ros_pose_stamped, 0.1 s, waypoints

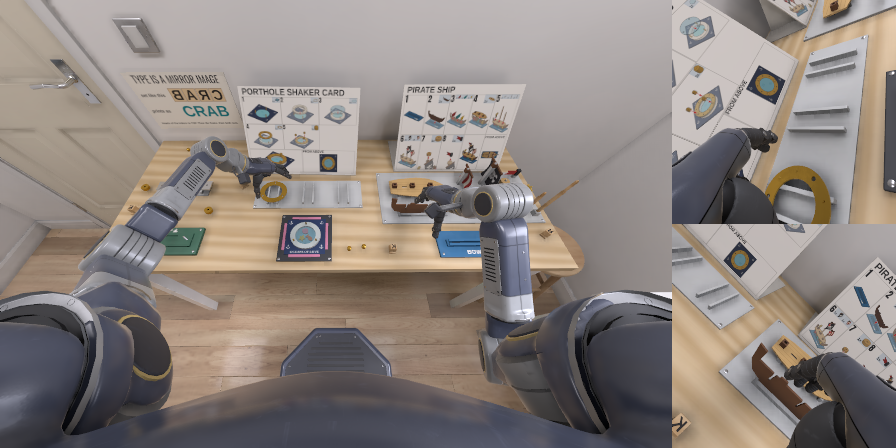R 452 -256 143, 0 0 -100, 98 18 0, 96, tips 15 -12 123, 21 106 124, 4 106 125, -13 107 122, -28 104 102. L 627 227 66, -1 -1 -100, -66 75 -1, 96, tips 15 6 124, 23 -122 116, 4 -123 122, -9 -37 59, -21 -38 54. Base. Head 0 58. Camera 103 0 666, 53 0 -85, 0 -100 0
right_pose: {position: {x: 0.4525, y: -0.2562, z: 0.1430}, orientation: {x: 0.640, y: 0.768, z: -0.001, w: 0.000}}
right_gripper: {position: 0.0960}
right_thumb: {thumb_x: 0.0150, thumb_y: -0.0120, thumb_z: 0.1231}
right_index: {index_x: 0.0211, index_y: 0.1056, index_z: 0.1242}
right_middle: {middle_x: 0.0040, middle_y: 0.1063, middle_z: 0.1253}
right_ring: {ring_x: -0.0125, ring_y: 0.1067, ring_z: 0.1216}
right_little: {little_x: -0.0281, little_y: 0.1044, little_z: 0.1022}
left_pose: {position: {x: 0.6272, y: 0.2267, z: 0.0661}, orientation: {x: 0.354, y: -0.935, z: 0.006, w: 0.006}}
left_gripper: {position: 0.0960}
left_thumb: {thumb_x: 0.0149, thumb_y: 0.0065, thumb_z: 0.1242}
left_index: {index_x: 0.0228, index_y: -0.1223, index_z: 0.1161}
left_middle: {middle_x: 0.0041, middle_y: -0.1233, middle_z: 0.1220}
left_ring: {ring_x: -0.0094, ring_y: -0.0375, ring_z: 0.0587}
left_little: {little_x: -0.0213, little_y: -0.0379, little_z: 0.0543}
base: {forward: 0.0000, left: 0.0000, turn_left: 0.000}
head: {pan: -0.002, tilt: 1.013}

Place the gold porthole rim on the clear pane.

right_pose: {position: {x: 0.4522, y: -0.2564, z: 0.1429}, orientation: {x: 0.643, y: 0.766, z: 0.001, w: -0.002}}
left_pose: {position: {x: 0.6404, y: 0.2365, z: 0.0564}, orientation: {x: 0.328, y: -0.945, z: 0.003, w: -0.001}}
left_thumb: {thumb_x: 0.0142, thumb_y: 0.0073, thumb_z: 0.1245}
left_index: {index_x: 0.0228, index_y: -0.1227, index_z: 0.1164}
left_middle: {middle_x: 0.0041, middle_y: -0.1226, middle_z: 0.1223}
left_ring: {ring_x: -0.0096, ring_y: -0.0375, ring_z: 0.0582}
left_little: {little_x: -0.0205, little_y: -0.0378, little_z: 0.0552}
base: {forward: 0.0003, left: -0.0002, turn_left: 0.000}
head: {pan: -0.012, tilt: 1.011}
